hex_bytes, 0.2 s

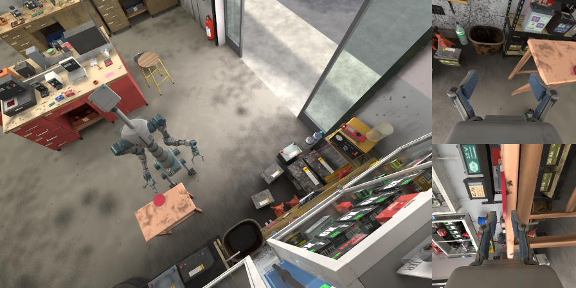R -869 2063 356, 55 4 -83, -2 100 4, 29. L -353 1872 623, 25 50 -83, -91 -17 -37, 96. Base. Camera 2791, -8 91 41, 100 9 0

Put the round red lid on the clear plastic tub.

8068217F6840812811B27801804801800800800000800800800
